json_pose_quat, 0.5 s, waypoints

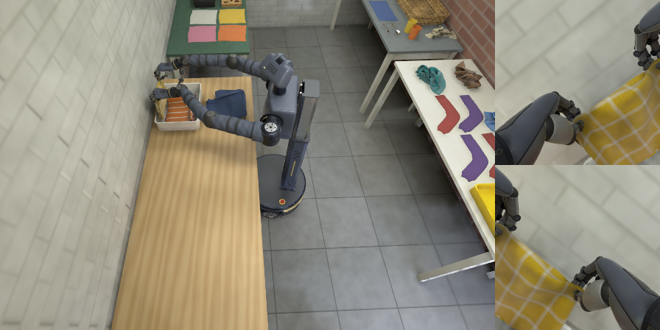R 857 -240 212, 50 18 -85, 81 25 53, 3, tips 10 43 122, 21 60 126, 4 63 127, -13 54 122, -27 55 109. L 817 -46 213, 54 2 -84, -84 -7 -54, 0, tips 19 -48 120, 22 -62 126, 4 -57 124, -12 -54 121, -27 -56 109. Base. Camera 51 1102 1423, 8 -52 -85, -99 -15 -1
{"right": {"position": [0.857, -0.240, 0.212], "rotation": [0.156, 0.568, 0.775, 0.229], "gripper": 0.003, "thumb": [0.010, 0.043, 0.122], "index": [0.021, 0.060, 0.126], "middle": [0.004, 0.063, 0.127], "ring": [-0.013, 0.054, 0.122], "little": [-0.027, 0.055, 0.109]}, "left": {"position": [0.817, -0.046, 0.213], "rotation": [0.199, -0.703, 0.654, -0.197], "gripper": 0.000, "thumb": [0.019, -0.048, 0.120], "index": [0.022, -0.062, 0.126], "middle": [0.004, -0.057, 0.124], "ring": [-0.012, -0.054, 0.121], "little": [-0.027, -0.056, 0.109]}, "base": [0.000, 0.000, 0.000]}

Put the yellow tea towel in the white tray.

{"right": {"position": [0.731, -0.264, 0.086], "rotation": [0.064, 0.579, 0.802, 0.129], "gripper": 0.001, "thumb": [0.018, 0.065, 0.112], "index": [0.020, 0.043, 0.119], "middle": [0.004, 0.051, 0.122]}, "left": {"position": [0.690, -0.069, 0.086], "rotation": [0.083, -0.720, 0.679, -0.114], "thumb": [0.018, -0.064, 0.113], "index": [0.020, -0.044, 0.119], "middle": [0.004, -0.053, 0.122], "ring": [-0.012, -0.053, 0.121]}, "base": [0.000, 0.000, -0.001]}
